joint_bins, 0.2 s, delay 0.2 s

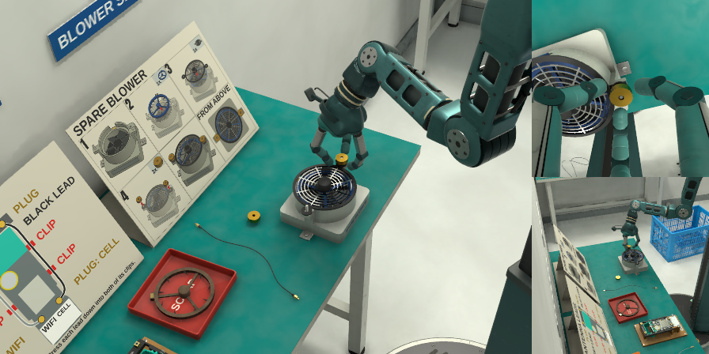R joints 4 0 96 38 -83 108, 405 41 90, 0 -1 -100, -38 -92 0, 37, tips 0 -27 152, 23 13 152, -23 13 153. Torso joints 837. Camera -400 712 1076, 61 -36 -70, -57 -82 -7

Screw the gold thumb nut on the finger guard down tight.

125 140 114 122 95 80 65 128 128 128 128 128 128 128 128 128 128
